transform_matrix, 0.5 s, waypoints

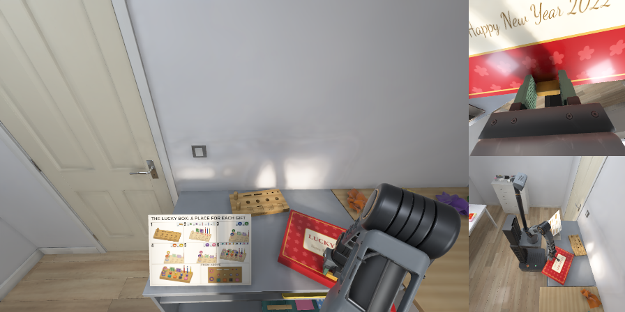R 319 -226 73, 0 0 -100, -45 -89 0, 40. Base. Camera 30 167 808, 85 1 -53, 1 -100 0
matrix: 0.894 -0.448 0.002 0.319 -0.448 -0.894 -0.003 -0.226 0.004 0.002 -1.000 0.073; gripper: 0.040
base: 0.000 0.000 0.000

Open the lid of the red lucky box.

matrix: 0.894 -0.447 0.001 0.325 -0.447 -0.894 -0.002 -0.230 0.002 0.002 -1.000 0.114; gripper: 0.038
